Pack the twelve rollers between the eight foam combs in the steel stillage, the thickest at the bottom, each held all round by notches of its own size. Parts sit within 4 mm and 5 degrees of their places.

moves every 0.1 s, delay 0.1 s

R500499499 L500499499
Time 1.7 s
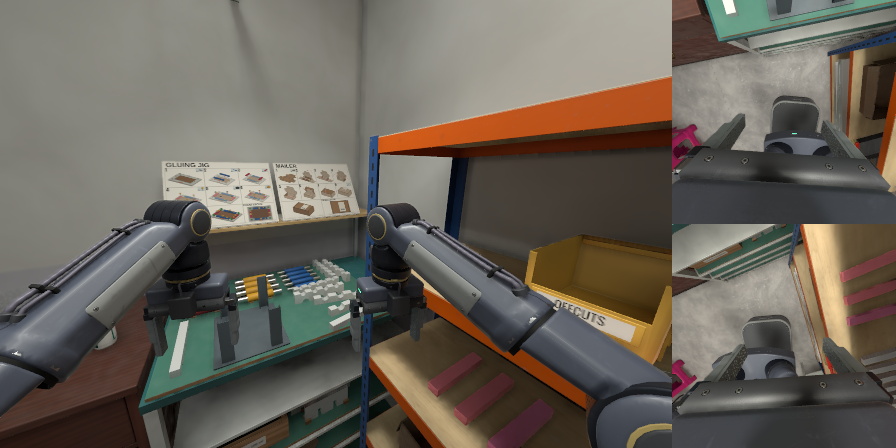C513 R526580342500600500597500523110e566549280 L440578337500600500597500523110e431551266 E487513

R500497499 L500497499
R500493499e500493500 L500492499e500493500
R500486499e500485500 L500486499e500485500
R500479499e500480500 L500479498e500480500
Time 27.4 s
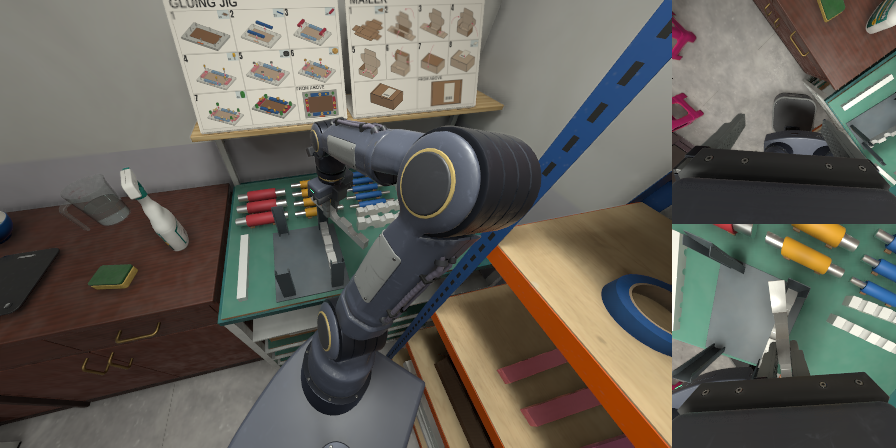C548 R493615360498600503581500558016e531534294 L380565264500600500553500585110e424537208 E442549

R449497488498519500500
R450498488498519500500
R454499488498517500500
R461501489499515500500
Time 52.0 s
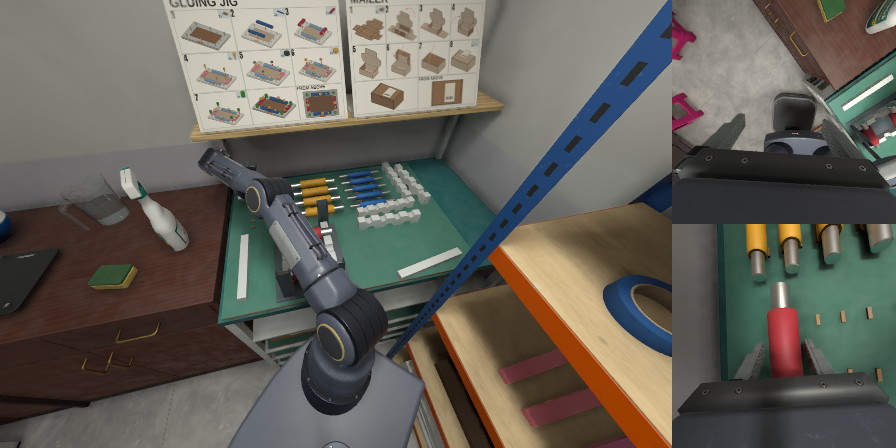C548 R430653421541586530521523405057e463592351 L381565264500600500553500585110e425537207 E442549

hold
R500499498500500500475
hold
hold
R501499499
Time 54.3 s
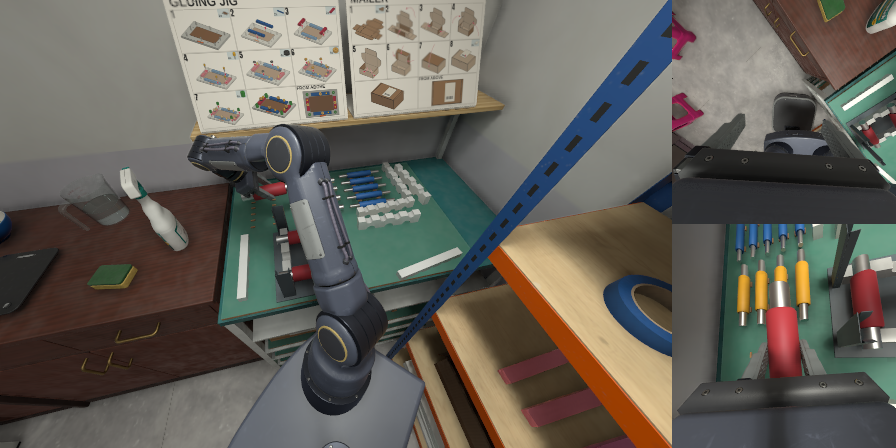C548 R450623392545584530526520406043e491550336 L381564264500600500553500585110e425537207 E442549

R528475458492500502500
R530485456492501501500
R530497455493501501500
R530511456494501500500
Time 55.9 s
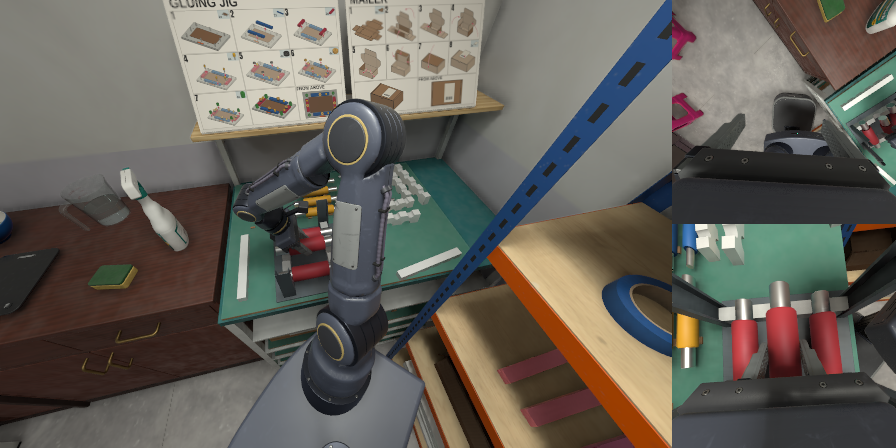C548 R482640350545589511522500403043e513539323 L380565264500600500553500585110e424537208 E442549

R500503499500500499500
R500509499
R500515499
R500517499
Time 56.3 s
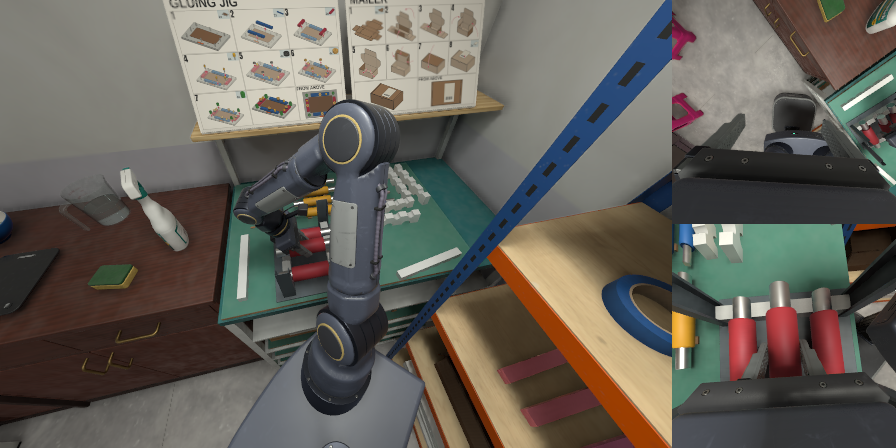C548 R481644350546588511522500403043e510541325 L380565264500600500553500585110e424537208 E442549

R500515499
R500510500500500500511
R501505499
hold
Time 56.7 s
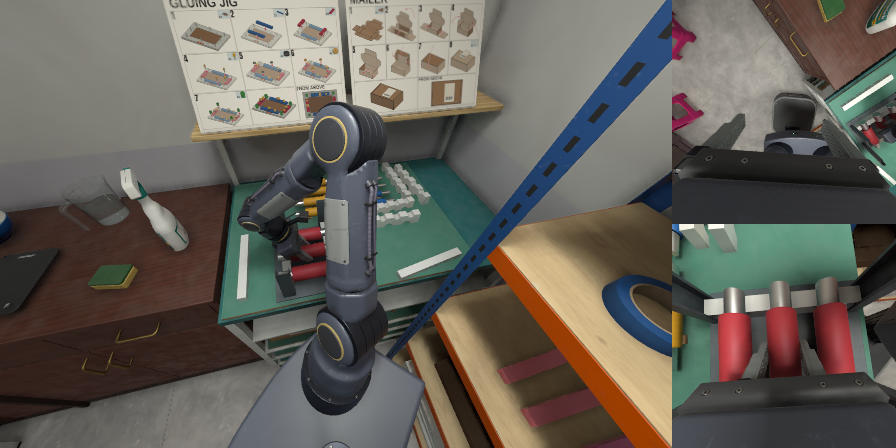C548 R481650350546588510522500403043e507542328 L380565264500600500553500585110e424537208 E442549

hold
hold
hold
R500492499
R500485499
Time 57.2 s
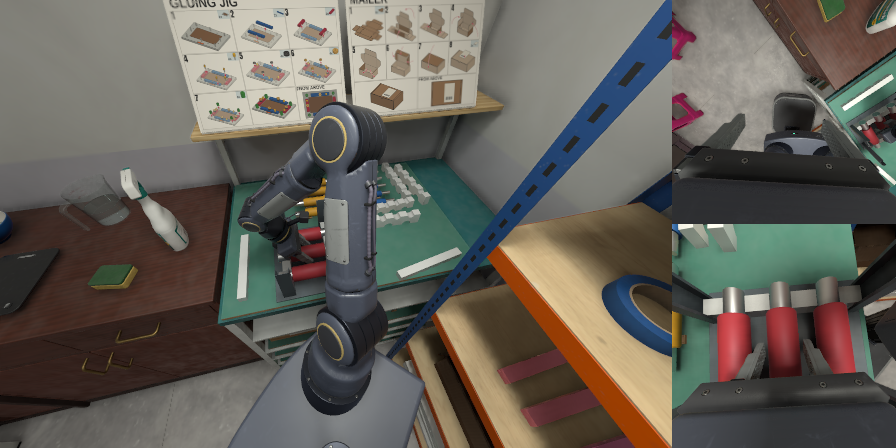C548 R481649350546588510522500403054e508542328 L380565264500600500553500585110e424537208 E442549

R501480499
R502480500
R504483503501502501500
R509486507503503502486
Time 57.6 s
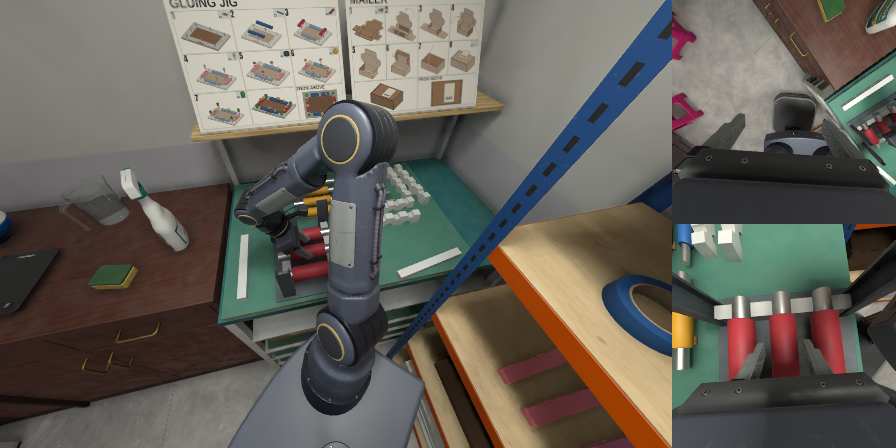C548 R482642350546588511522500402054e512540323 L380565264500600500553500585110e424537208 E442549

R521489517505507504500
R532491526507510506500
R538495532508512507500
R540497534509513507500
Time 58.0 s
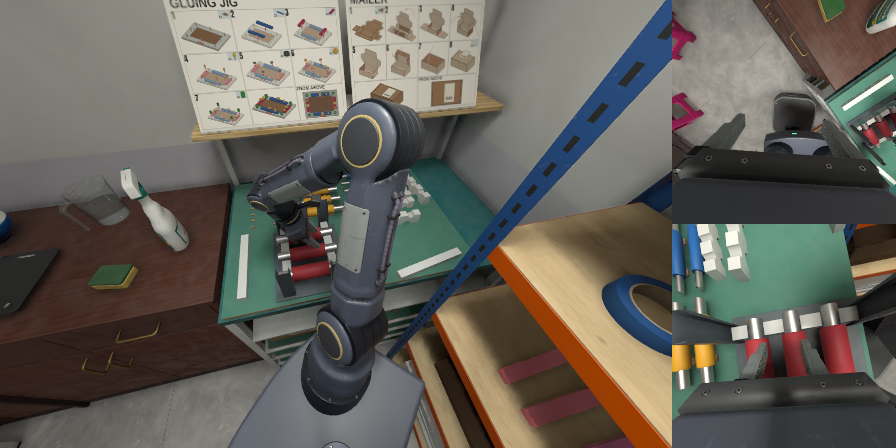C548 R493637361540591513508511401040e521537316 L380565264500600500553500585110e424537208 E442549

R542499536510514508500
R541500535510514508500
R541500535509514509500
R541501536509514509500
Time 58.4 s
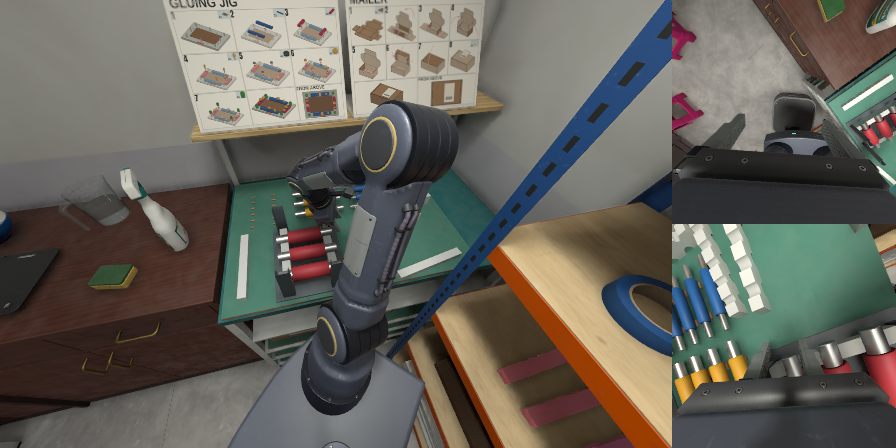C548 R509638374533593517488522403040e525536312 L380565264500600500553500585110e424537208 E442549

R542501537509514509500
R541502537508515509500
R541502536508515509500
R541502536507514509500
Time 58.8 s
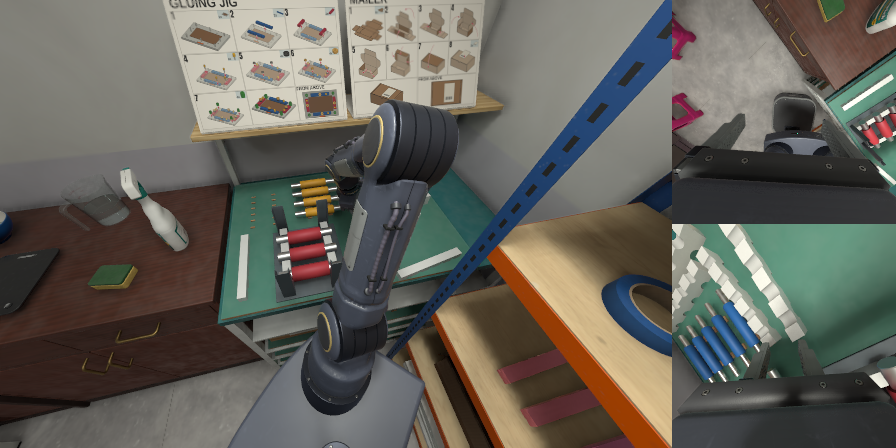C548 R526639390525595521464530412040e524537316 L380565264500600500553500585110e424537208 E442549

R540502536507514509500
R540502536507514509500
R541502536507514510500
R541502536506515510500e511519528
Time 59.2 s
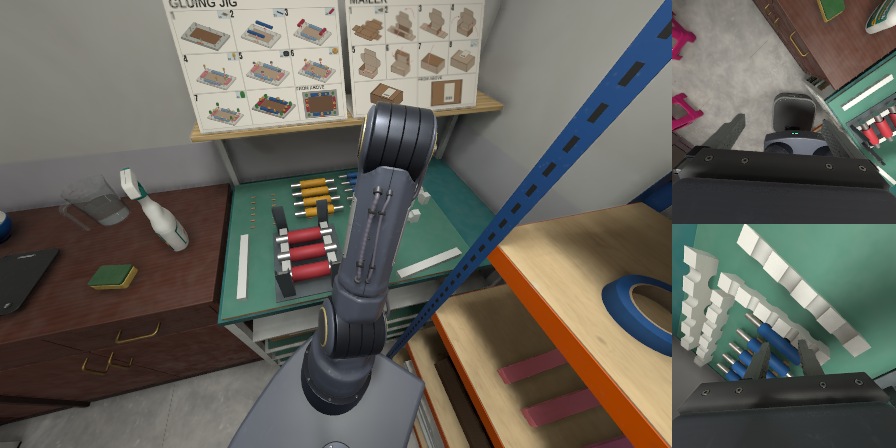C548 R544640406517595526442531425040e524543327 L380565264500600500553500585110e424537208 E442549

R540502535505515510500
R539502535505514510500
R539502535506514510500
R536503532505513510500
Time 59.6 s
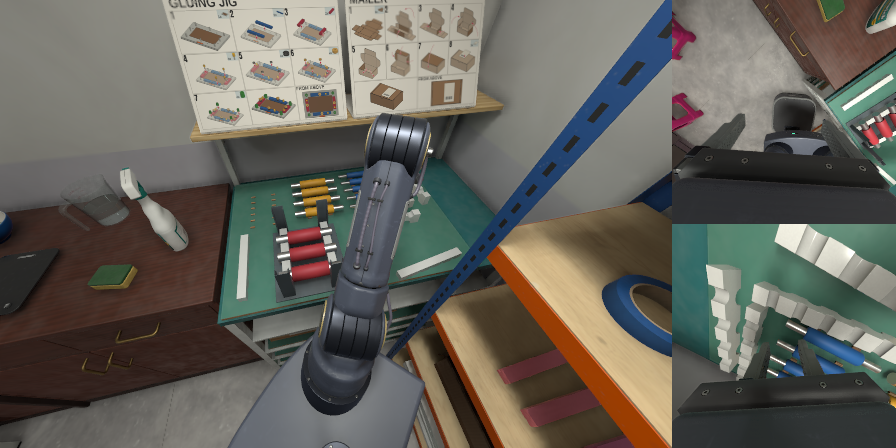C548 R561641422508595531423526442040e531554340 L380565264500600500553500585110e424537208 E442549

R526502523503509507500
R518501515502506505500
R508499507502503502500
R503499502
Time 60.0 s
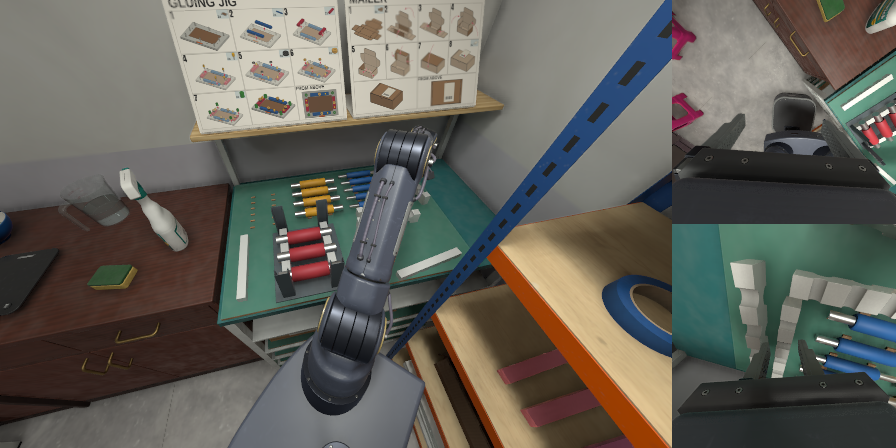C548 R571642431503594533414519453040e535562345 L380565264500600500553500585110e424537207 E442549

hold
R500499499500500500500
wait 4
R500498498
hold
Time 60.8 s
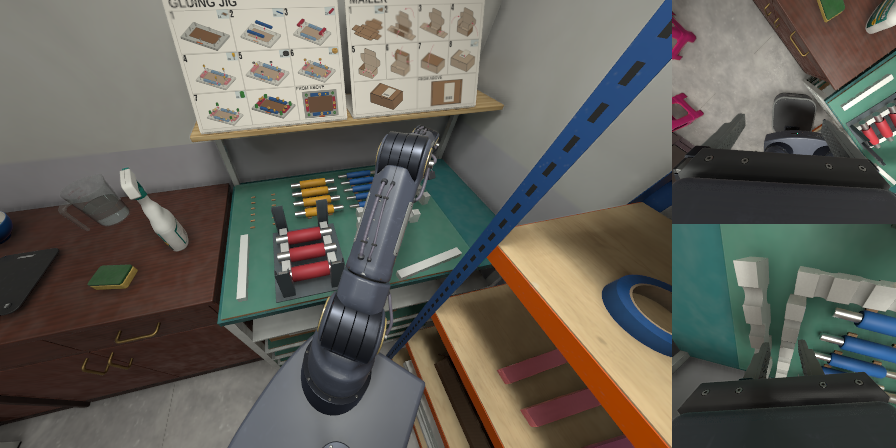C548 R571642432503594534414520453040e535562346 L380565264500600500553500585110e424537207 E442549

hold
hold
R506500504501503502500
R512502510501505504500
